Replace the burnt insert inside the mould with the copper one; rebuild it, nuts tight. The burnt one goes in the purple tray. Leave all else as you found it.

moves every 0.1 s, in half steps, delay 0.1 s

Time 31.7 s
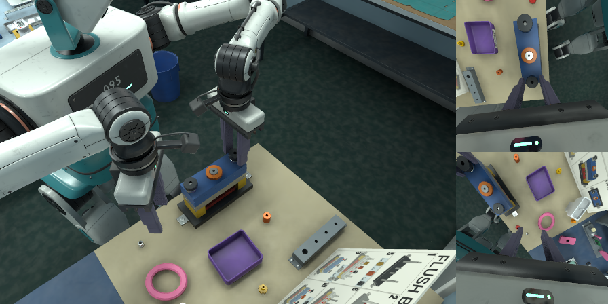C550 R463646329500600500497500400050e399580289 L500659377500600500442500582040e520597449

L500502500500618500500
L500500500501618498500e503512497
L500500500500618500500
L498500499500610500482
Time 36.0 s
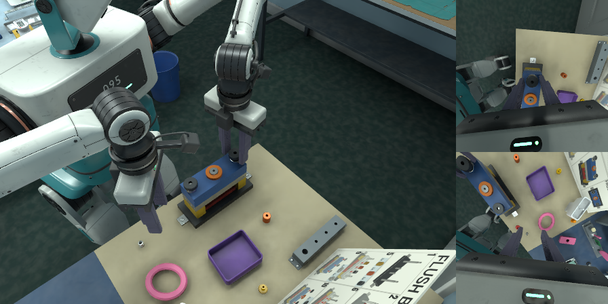C550 R463646329500600500497500400050e399580289 L500659377500600500573500432040e512577450

L502502501500618500500
L500500500500618500500
L500500500500618500500e511524499
L500500500500618500500
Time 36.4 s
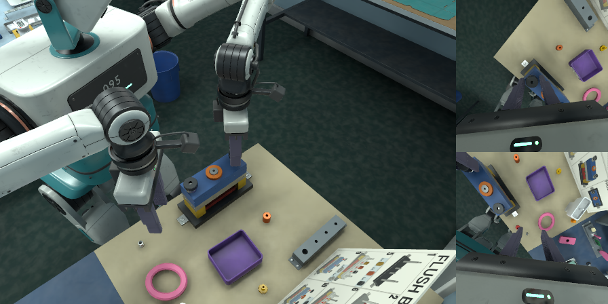C550 R463646329500600500497500400050e399580288 L500659377500600500482500402040e516585450

L500500500500618500500
L500500500500618500500e509520498
L502500501500618500500
L500500500500618500500
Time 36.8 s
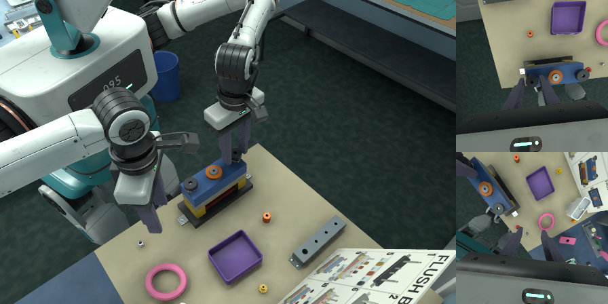C550 R463646329500600500497500400050e399580289 L500659377500600500418500443040e518589450

L500502500501618498500e507518498
L500502500501618498500
L500500500500618500500
L502500499500618500500e505518497
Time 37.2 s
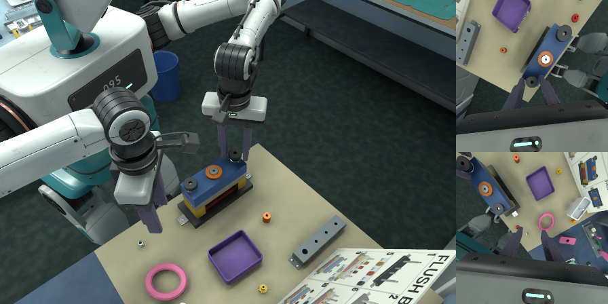C550 R463646329500600500497500400050e399580289 L500659377500600500404500528040e520593449

L500500500500618500500
L498500499500618500500
L500500500500618500500e504514499
L500500500500618500500
